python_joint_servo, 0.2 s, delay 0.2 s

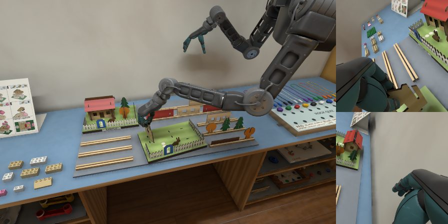R joints 11 19 -22 132 7 -101 30, 459 -160 356, 0 0 -100, 100 0 0, 96, tips 15 -12 123, 21 106 124, 4 106 125, -13 107 122. L joints 15 15 -13 81 -7 -65 46, 597 312 132, 0 -3 -100, -86 -52 1, 0, tips 16 -42 124, 21 -58 126, 4 -55 124, -10 -40 67. Torso joints 604. Base. Camera 310 996 705, 21 -80 -57, -96 -26 0
right.servo_j([0.201, 0.339, -0.385, 2.298, 0.119, -1.756, 0.517])
right.gripper.move(0.096)
right.move_thumb(0.015, -0.012, 0.123)
right.move_index(0.021, 0.106, 0.124)
right.move_middle(0.004, 0.106, 0.125)
right.move_ring(-0.013, 0.107, 0.122)
left.servo_j([0.264, 0.264, -0.224, 1.412, -0.114, -1.140, 0.806])
left.gripper.move(0.000)
left.move_thumb(0.016, -0.042, 0.124)
left.move_index(0.021, -0.058, 0.126)
left.move_middle(0.004, -0.055, 0.124)
left.move_ring(-0.010, -0.040, 0.067)
torso.move(0.604)
base.move(0.000, 0.000, 0.000)

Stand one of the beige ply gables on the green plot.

left.servo_j([0.220, 0.289, -0.228, 1.451, -0.105, -1.060, 0.790])
left.move_thumb(0.017, -0.055, 0.119)
left.move_index(0.021, -0.053, 0.124)
left.move_middle(0.004, -0.049, 0.120)
left.move_ring(-0.010, -0.040, 0.066)
